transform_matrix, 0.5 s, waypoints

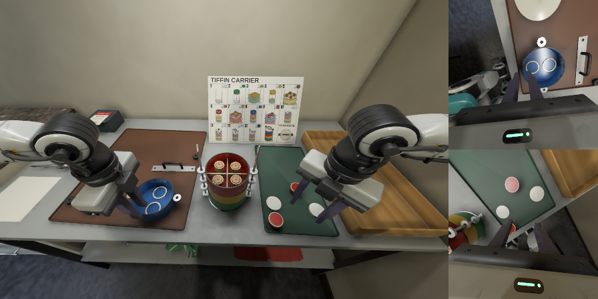R 322 -221 110, 0 0 -100, -71 -70 0, 60. L 327 235 94, 0 0 -100, 100 -6 0, 22. Base. Head 0 45. Camera 151 0 502, 71 0 -71, 0 -100 0
right matrix: 0.700 -0.715 0.002 0.322 -0.715 -0.700 0.003 -0.221 -0.001 -0.003 -1.000 0.110; gripper: 0.060
left matrix: 0.063 0.998 -0.001 0.327 0.998 -0.063 -0.005 0.235 -0.005 0.000 -1.000 0.094; gripper: 0.022
base: 0.000 0.000 0.000
head: -0.001 0.786

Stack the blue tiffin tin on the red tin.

right matrix: 0.699 -0.715 0.000 0.318 -0.715 -0.699 -0.002 -0.233 0.001 0.002 -1.000 0.101
left matrix: 0.063 0.998 -0.001 0.327 0.998 -0.063 -0.004 0.235 -0.004 -0.001 -1.000 0.093
